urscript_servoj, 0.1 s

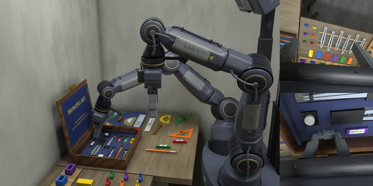R joints -12 52 6 61 -34 62 35, 656 -110 36, 26 -4 -97, 14 99 0, 33. L joints -4 5 4 62 -22 114 -1, 375 322 345, 0 0 -100, 0 100 0, 110. Torso joints 333. Base. Camera 341 1212 695, 8 -94 -33, -100 -8 -3
servoj([-0.2008, 0.9101, 0.0981, 1.0608, -0.5858, 1.0743, 0.6079]) # right
rq_move(179) # right
servoj([-0.0682, 0.0825, 0.0667, 1.0881, -0.3868, 1.9908, -0.0212]) # left
rq_move(0) # left
set_torso([0.333])
set_base([0.000, 0.000, 0.0000])

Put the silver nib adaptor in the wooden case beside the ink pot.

servoj([-0.1891, 0.9571, 0.1120, 0.9661, -0.5514, 1.1735, 0.5690]) # right
rq_move(197) # right
set_base([0.000, 0.000, 0.0002])
